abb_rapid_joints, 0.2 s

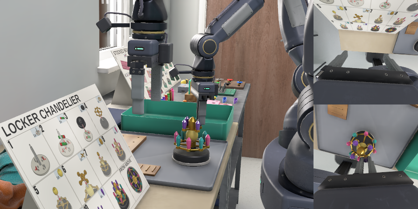R joints 0 20 10 121 -32 48 11, 370 -184 129, 0 0 -100, 38 -92 0, 12. L joints -1 7 0 99 -21 76 7, 401 280 280, 0 0 -100, 0 -100 0, 110. Torso joints 512. Base. Camera 167 1071 461, 26 -94 -22, -96 -27 2
T_ROB_R: MoveAbsJ [0.2,19.7,10.3,121.0,-32.2,47.8,10.6], vmax, fine, tool0;
T_ROB_R: g_MoveTo 12.2;
T_ROB_L: MoveAbsJ [-1.3,6.5,0.2,98.8,-20.7,76.2,6.8], vmax, fine, tool0;
T_ROB_L: g_MoveTo 110.0;
Set_torso [512.2];
Set_base [0.0,0.0,0.0];

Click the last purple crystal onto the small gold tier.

T_ROB_R: MoveAbsJ [0.2,19.3,10.5,120.9,-31.9,48.3,10.4], vmax, fine, tool0;
T_ROB_R: g_MoveTo 0.2;
T_ROB_L: MoveAbsJ [-1.3,6.4,0.2,98.9,-20.7,76.2,6.8], vmax, fine, tool0;
Set_base [-0.1,-0.1,0.0];
